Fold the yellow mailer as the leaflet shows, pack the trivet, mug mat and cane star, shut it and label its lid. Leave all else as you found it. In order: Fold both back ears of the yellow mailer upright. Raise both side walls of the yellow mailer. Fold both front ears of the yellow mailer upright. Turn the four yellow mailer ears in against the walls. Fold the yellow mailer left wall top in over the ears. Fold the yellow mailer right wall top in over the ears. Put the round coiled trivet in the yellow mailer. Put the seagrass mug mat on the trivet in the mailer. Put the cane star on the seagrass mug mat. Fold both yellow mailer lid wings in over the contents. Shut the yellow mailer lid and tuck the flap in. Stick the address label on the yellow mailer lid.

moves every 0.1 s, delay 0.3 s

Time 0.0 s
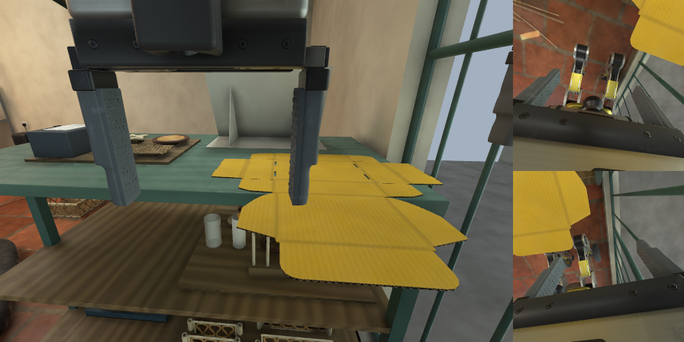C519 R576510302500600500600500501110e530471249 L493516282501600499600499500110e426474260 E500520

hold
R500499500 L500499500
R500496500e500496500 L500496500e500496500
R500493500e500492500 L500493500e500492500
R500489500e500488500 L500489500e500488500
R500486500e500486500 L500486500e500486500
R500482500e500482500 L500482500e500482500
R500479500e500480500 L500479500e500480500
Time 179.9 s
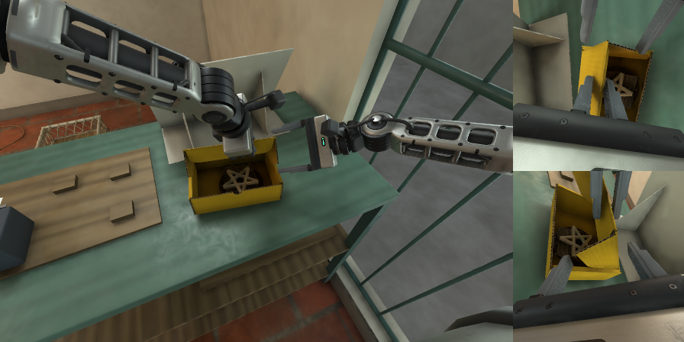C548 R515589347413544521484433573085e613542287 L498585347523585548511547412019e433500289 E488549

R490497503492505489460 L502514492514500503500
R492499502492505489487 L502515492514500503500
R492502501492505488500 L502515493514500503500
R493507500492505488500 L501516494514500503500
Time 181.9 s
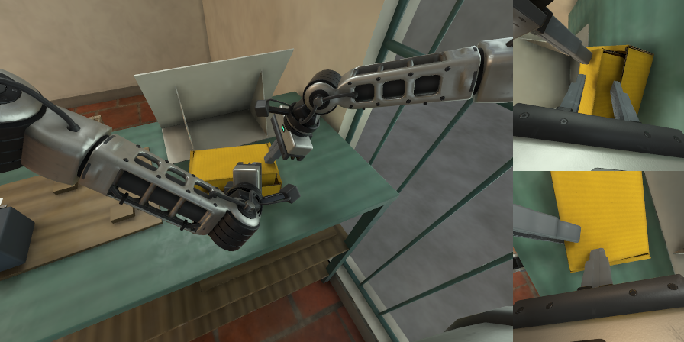C548 R508597346459591511479479595000e590522309 L502598333516549585502586450040e435528293 E488549

R501514498 L502489490e503491501
R500515499 L502489496
R500513499 L501489497
R500508499 L501488497
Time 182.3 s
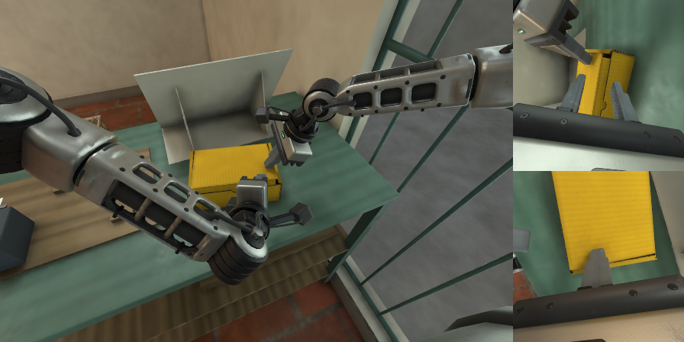C548 R508602345459590511479479595000e590524309 L504593323516550585502586450040e437527294 E488549

R500505499 L500489497
L500494498
L500498500
hold
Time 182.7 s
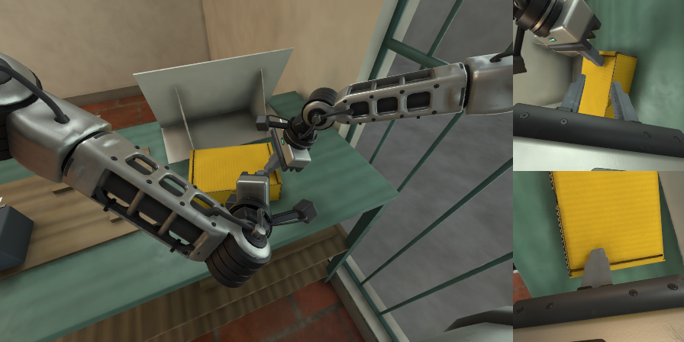C548 R508605345459590511479478595000e589525309 L505588321516550585502586450040e437524294 E488549

hold
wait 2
R500493500 L470500504501488502490
R500480500e501497500 L440500507502476504500e482503497
R499470501e504485497 L426500507502471504500e477503495
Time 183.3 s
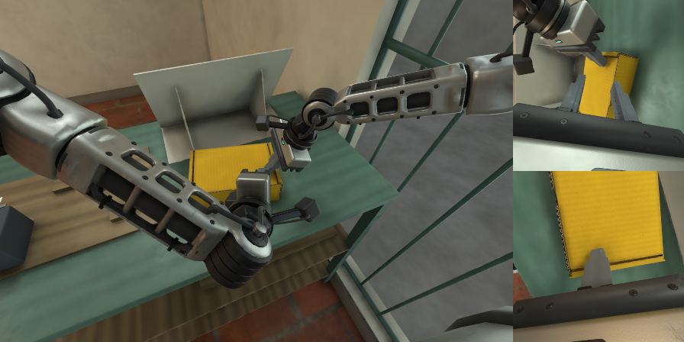C548 R508605344459590511479478595000e589525309 L505587321516550585502586450040e437523294 E488549

R500471499499501502530 L426500506503470504500e475504495
R499480496493508514500 L426500505503470504500e474504494
R498489493486515526500 L426500505503470505500
R501493494485520531500 L427499504503471505500
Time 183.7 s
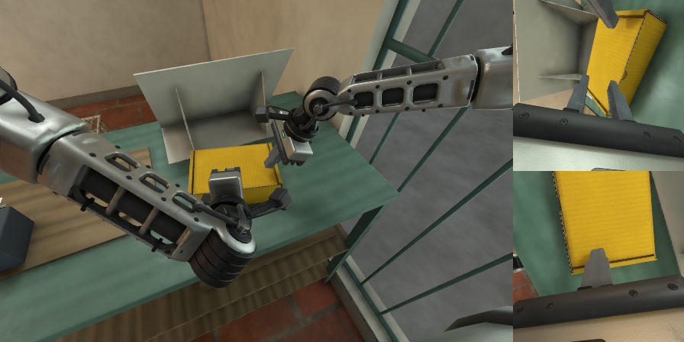C548 R508597344459590511479479596000e592521308 L481587323485547587514588454030e428525292 E488549

R501492496486523531500 L427499503503471505500
R502493496487526528500 L427499502503470504500e474503488
R503493497487527524500 L430499502503471504500e477502488
R504494497489524517500 L440499501502475504500e480502489
